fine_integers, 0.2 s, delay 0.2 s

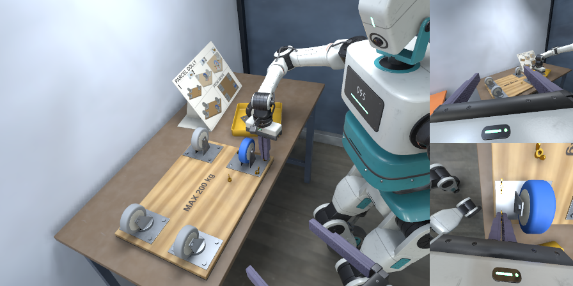R 372 -228 48, 0 0 -100, 73 -68 0, 5. L 461 406 427, 46 -89 -7, -89 -46 3, 128. Base. Camera 536 686 919, 2 -77 -64, -98 10 -15
37228,-22846,4751,-28779,-12540,-25,503,46057,40600,42659,16236,-9535,14863,12800,0,0,0

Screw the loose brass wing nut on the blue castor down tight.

37230,-22846,4751,-28942,-12153,-10,1603,46053,40603,42664,16236,-9535,14864,12800,2,-2,0
